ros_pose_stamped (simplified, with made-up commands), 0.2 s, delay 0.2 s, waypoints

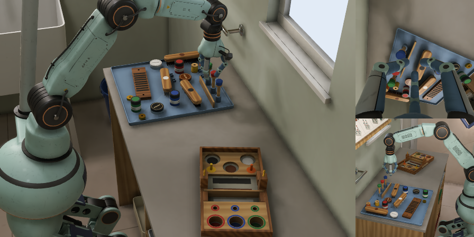R 540 92 137, -1 -1 -100, -99 16 0, 28, tips 0 -22 146, 19 11 146, -19 11 146. Base. Camera -55 -1416 1189, 24 75 -61, 95 -30 0
pose: {position: {x: 0.5403, y: 0.0917, z: 0.1374}, orientation: {x: 0.649, y: -0.761, z: 0.002, w: 0.005}}
gripper: {position: 0.0276}
thumb: {thumb_x: 0.0000, thumb_y: -0.0222, thumb_z: 0.1463}
index: {index_x: 0.0188, index_y: 0.0109, index_z: 0.1462}
middle: {middle_x: -0.0187, middle_y: 0.0108, middle_z: 0.1464}
base: {forward: 0.0000, left: 0.0000, turn_left: 0.000}

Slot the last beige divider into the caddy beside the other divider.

pose: {position: {x: 0.5478, y: 0.1292, z: 0.1094}, orientation: {x: 0.692, y: -0.722, z: -0.001, w: 0.000}}
thumb: {thumb_x: 0.0000, thumb_y: -0.0226, thumb_z: 0.1466}
index: {index_x: 0.0191, index_y: 0.0110, index_z: 0.1463}
middle: {middle_x: -0.0178, middle_y: 0.0105, middle_z: 0.1456}
base: {forward: 0.0001, left: 0.0000, turn_left: 0.000}
